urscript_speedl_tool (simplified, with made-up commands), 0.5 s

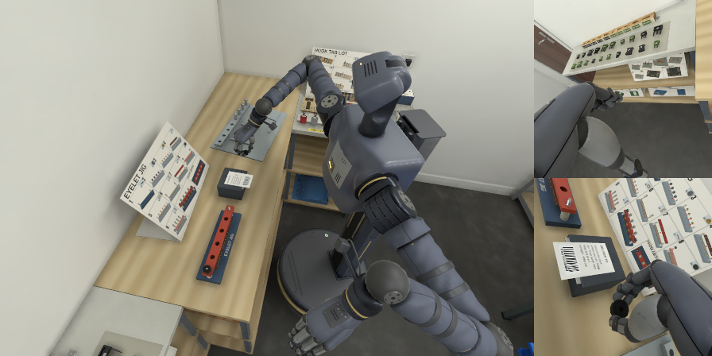R -77 850 887, 0 100 0, -84 0 -55, 19, tips 15 28 125, 24 61 126, 6 63 125, -10 43 56, -22 42 51. L 125 673 142, 0 100 0, 91 0 42, 96, tips 15 12 123, 21 -106 124, 4 -106 125, -13 -107 122, -28 -104 102. Base. Camera 990, 2 76 65, 100 -2 0

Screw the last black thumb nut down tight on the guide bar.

right: speedl(in_tool([0.152, 0.157, -0.001, 0.00, 0.01, -0.69]), a=5)
right: rq_move(244)
right: set_thumb([0.000, -0.012, 0.004])
right: set_index([0.002, 0.006, 0.002])
right: set_middle([0.000, 0.006, 0.003])
right: set_ring([0.000, 0.000, 0.000])
right: set_little([0.000, 0.000, 0.000])
left: speedl(in_tool([0.000, 0.000, 0.000, 0.00, 0.00, 0.00]), a=5)
left: rq_move(0)
left: set_thumb([0.000, 0.000, 0.000])
left: set_index([0.000, 0.000, 0.000])
left: set_middle([0.000, 0.000, 0.000])
left: set_ring([0.000, 0.000, 0.000])
left: set_little([0.000, 0.000, 0.000])
set_base([0.000, 0.000, 0.000])
